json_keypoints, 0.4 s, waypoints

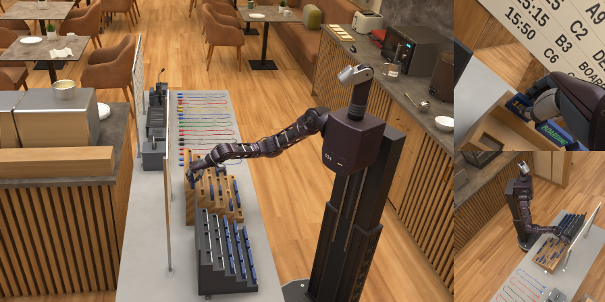R 517 -439 239, 24 -13 -96, 85 -45 27, 8, tips 13 29 105, 20 50 105, 6 50 105, -8 34 52, -17 33 47. Base. Camera 1283 876 1379, -49 -68 -54, -83 56 4
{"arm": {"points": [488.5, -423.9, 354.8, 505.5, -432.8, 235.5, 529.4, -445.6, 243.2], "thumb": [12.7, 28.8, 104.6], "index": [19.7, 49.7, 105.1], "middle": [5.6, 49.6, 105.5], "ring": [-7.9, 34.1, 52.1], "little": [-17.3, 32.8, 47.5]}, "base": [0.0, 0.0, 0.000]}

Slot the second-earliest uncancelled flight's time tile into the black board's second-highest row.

{"arm": {"points": [480.9, -388.1, 398.9, 501.5, -398.9, 280.8, 518.4, -408.0, 286.2], "thumb": [13.8, 39.8, 101.5], "index": [18.8, 45.0, 103.4], "middle": [5.2, 44.0, 103.4], "ring": [-8.9, 34.1, 49.3], "little": [-17.2, 32.9, 44.8]}}
